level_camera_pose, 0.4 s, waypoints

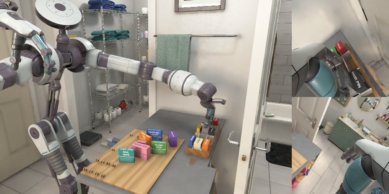R -354 100 664, 0 100 0, 95 0 -32, 119, tips 21 -14 152, 30 130 154, 6 130 155. L 379 563 1246, -12 99 -2, -44 -8 -89, 53, tips 22 -19 153, 33 -93 155, 9 -93 155. Base. Camera 1490, 0 29 96, 100 1 0
R412525416500600500595500468119t500500500i500500500m500500500 L595641561488599498456492411053t500500500i500500500m500500500 B500500500

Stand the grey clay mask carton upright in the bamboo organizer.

L592649561501600499456500410039t501486498i499507499m500508498
